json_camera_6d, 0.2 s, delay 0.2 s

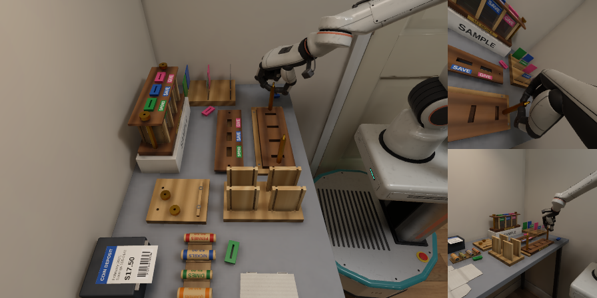R 174 -210 888, 5 51 86, -85 -43 30, 1, tips 25 49 155, 26 78 157, 9 64 89, -14 61 79, -31 59 72. Base. Camera 620, -3 -68 -73
{"arm": {"position": [0.174, -0.210, 0.888], "rotation": [-0.525, 0.743, -0.415, -0.850, -0.430, 0.305], "gripper": 0.001, "thumb": [0.025, 0.049, 0.155], "index": [0.026, 0.078, 0.157], "middle": [0.009, 0.064, 0.089], "ring": [-0.014, 0.061, 0.079], "little": [-0.031, 0.059, 0.072]}, "base": [0.000, 0.000, 0.000]}

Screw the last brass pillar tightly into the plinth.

{"arm": {"position": [0.178, -0.209, 0.888], "rotation": [-0.898, 0.428, -0.096, -0.405, -0.723, 0.560], "gripper": 0.000, "thumb": [0.026, 0.061, 0.149], "index": [0.028, 0.067, 0.151], "middle": [0.009, 0.064, 0.089], "ring": [-0.015, 0.061, 0.079], "little": [-0.031, 0.059, 0.072]}, "base": [0.000, 0.000, 0.000]}
